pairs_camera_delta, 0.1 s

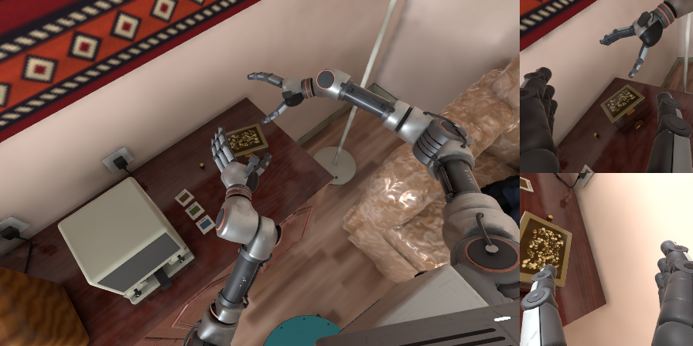R 2 -244 1019, -91 10 40, -25 -90 -35, 126, tips 0 -75 145, 23 74 147, 0 74 147, -23 74 147. L -44 -67 826, 3 -75 66, 87 34 35, 126, tips 0 76 145, 23 -74 147, 0 -74 147, -23 -74 147. Camera 1748, -3 -48 -88

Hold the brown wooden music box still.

R: position x=+3 y=+7 z=-2 rotation rx=-9.4 ry=+0.8 rz=-1.8 thumb thumb_x=+0 thumb_y=+0 thumb_z=+0 index index_x=+0 index_y=+0 index_z=+0 middle middle_x=+0 middle_y=+0 middle_z=+0 ring ring_x=+0 ring_y=+0 ring_z=+0 | L: position x=-7 y=-7 z=+14 rotation rx=-3.6 ry=+3.5 rz=-7.5
